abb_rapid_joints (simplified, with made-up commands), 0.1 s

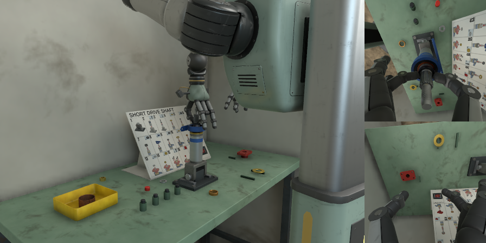R joints 125 47 -133 100 -70 20 31, 542 -337 267, 1 0 -100, -30 95 0, 70, tips 0 -45 144, 23 102 129, 0 43 145, -23 103 129. L joints 115 8 -114 108 -63 18 10, 449 -9 241, 0 -1 -100, 100 2 0, 27, tips 0 25 129, 23 -78 145, 0 -19 131, -23 -78 145. Torso joints 750. Base. Camera -437 635 423, 83 -54 -16, -55 -84 0
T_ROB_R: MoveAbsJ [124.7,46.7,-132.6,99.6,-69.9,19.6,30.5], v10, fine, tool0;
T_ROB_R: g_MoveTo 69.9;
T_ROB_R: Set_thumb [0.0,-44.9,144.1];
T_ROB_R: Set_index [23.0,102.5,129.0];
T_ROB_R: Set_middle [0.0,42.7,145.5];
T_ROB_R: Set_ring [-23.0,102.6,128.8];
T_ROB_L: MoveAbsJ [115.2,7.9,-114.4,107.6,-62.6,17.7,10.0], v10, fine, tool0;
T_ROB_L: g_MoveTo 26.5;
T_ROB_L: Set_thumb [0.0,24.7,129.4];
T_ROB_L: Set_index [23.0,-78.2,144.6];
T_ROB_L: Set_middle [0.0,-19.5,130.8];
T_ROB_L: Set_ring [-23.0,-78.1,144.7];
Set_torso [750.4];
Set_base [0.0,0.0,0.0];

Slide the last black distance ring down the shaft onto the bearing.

T_ROB_R: g_MoveTo 70.2;
T_ROB_R: Set_thumb [0.0,-45.2,144.0];
T_ROB_R: Set_index [23.0,102.6,128.9];
T_ROB_R: Set_middle [0.0,42.8,145.4];
T_ROB_R: Set_ring [-23.0,101.9,129.3];
T_ROB_L: MoveAbsJ [114.5,7.7,-114.7,107.6,-62.4,16.9,10.1], v40, fine, tool0;
T_ROB_L: g_MoveTo 11.5;
T_ROB_L: Set_thumb [0.0,19.4,126.9];
T_ROB_L: Set_index [23.0,-77.9,144.7];
T_ROB_L: Set_middle [0.0,-11.2,127.1];
